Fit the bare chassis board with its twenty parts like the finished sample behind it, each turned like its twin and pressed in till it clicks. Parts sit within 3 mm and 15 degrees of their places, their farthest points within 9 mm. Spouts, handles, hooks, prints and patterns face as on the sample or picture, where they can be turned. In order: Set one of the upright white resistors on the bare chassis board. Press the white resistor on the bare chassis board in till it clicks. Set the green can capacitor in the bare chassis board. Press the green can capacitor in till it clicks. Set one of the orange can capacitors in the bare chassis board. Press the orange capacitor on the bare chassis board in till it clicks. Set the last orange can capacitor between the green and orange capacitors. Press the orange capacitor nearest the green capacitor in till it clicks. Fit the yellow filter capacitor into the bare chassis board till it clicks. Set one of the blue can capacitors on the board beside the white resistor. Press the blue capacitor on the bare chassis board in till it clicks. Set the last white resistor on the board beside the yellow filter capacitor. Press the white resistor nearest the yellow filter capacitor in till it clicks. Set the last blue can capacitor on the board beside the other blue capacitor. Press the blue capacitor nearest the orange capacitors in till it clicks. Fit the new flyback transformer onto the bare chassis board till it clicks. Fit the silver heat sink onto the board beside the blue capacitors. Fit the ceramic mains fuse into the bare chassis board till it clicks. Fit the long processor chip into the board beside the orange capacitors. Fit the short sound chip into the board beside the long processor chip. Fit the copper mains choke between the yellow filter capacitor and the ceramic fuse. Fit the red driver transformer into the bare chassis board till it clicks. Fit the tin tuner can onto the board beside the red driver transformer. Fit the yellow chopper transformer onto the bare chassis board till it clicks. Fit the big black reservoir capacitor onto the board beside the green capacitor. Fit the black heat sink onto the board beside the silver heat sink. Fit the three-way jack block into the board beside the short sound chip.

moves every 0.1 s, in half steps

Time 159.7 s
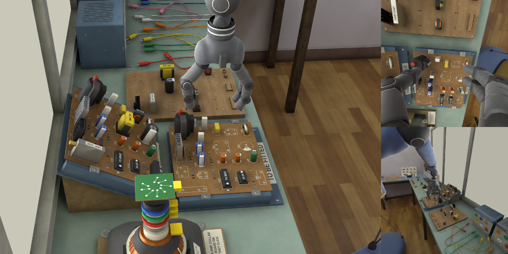C541 R518677486500600499599500513093t500437677i515552678m485553678e564553575

R462482608t500509500i500488500m500488500e538494564
R462488606t500509500i500488500m500488500e536500560
R464510596502502502500t500509500i500488500m500488500e527512553
R471540582t500509500i500488500m500488500e514530541
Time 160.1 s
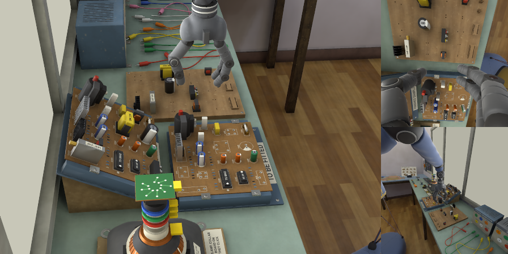C541 R510678509500600499599500512067t500448677i515537678m485538678e572553588

R483566547t500511500i500488500m500488500e495546520
R495578514t500512500i500488500m500488500e484550505
R502566500t500512500i500495500m500495500e484544499
R504544496t500513500i500495500m500494500e488532499
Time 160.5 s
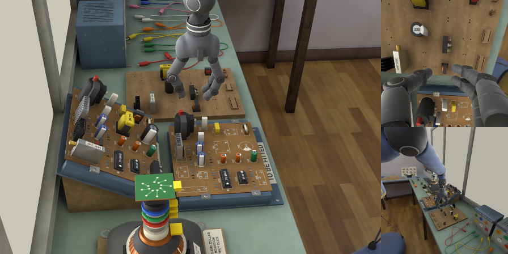C541 R508692514500600500599500512043t500460677i515526678m485527678e571562591

R504520496t500513500e494518500
R502504498t500502500i500498500m500498500e498508500
R502498498500500500500t500507497i500493498m500493498
Rt500505500i500499500m500499500
